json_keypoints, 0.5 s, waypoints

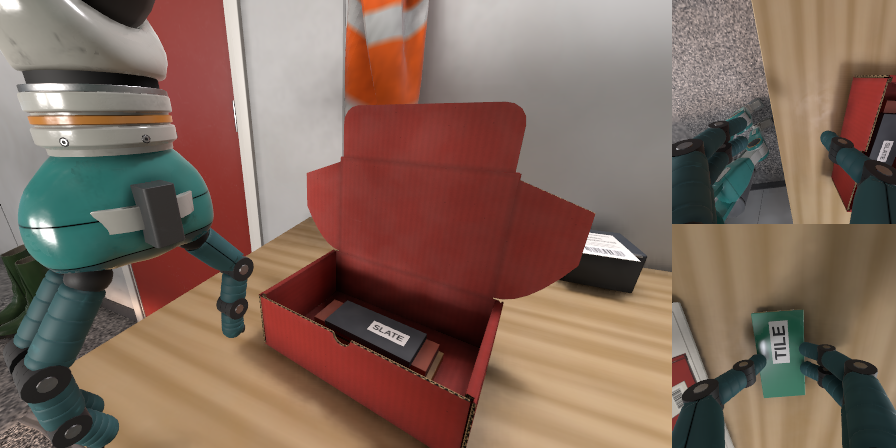R 235 -718 30, -2 0 -100, -96 26 2, 36, tips 0 -28 145, 12 25 147, -12 25 146. L 343 146 127, 1 -1 -100, 88 -48 1, 80, tips 0 49 145, 12 -48 146, -12 -48 147. Base. Camera 199 11 290, 93 11 -35, 12 -99 0
{"right": {"points": [237.3, -718.9, 149.6, 261.9, -725.8, 29.1, 208.0, -711.2, 30.2], "thumb": [0.0, -28.0, 144.5], "index": [11.5, 24.5, 146.8], "middle": [-11.5, 25.2, 145.7]}, "left": {"points": [342.2, 147.0, 246.8, 386.9, 122.4, 127.2, 299.0, 170.4, 126.4], "thumb": [0.0, 49.3, 145.0], "index": [11.5, -48.0, 146.4], "middle": [-11.5, -48.0, 146.6]}, "base": [0.0, 0.0, 0.000]}

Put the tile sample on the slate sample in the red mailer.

{"right": {"points": [256.0, -639.6, 200.4, 274.0, -638.3, 80.1, 233.1, -640.1, 80.9], "thumb": [0.0, -5.2, 136.2], "index": [11.5, 3.3, 139.7], "middle": [-11.5, 8.9, 140.4]}, "left": {"points": [342.4, 147.0, 247.0, 387.2, 122.3, 127.4, 299.3, 170.3, 126.6], "thumb": [0.0, 49.9, 145.3], "index": [11.5, -48.8, 146.8], "middle": [-11.5, -48.7, 147.1]}, "base": [0.1, 0.3, -0.001]}
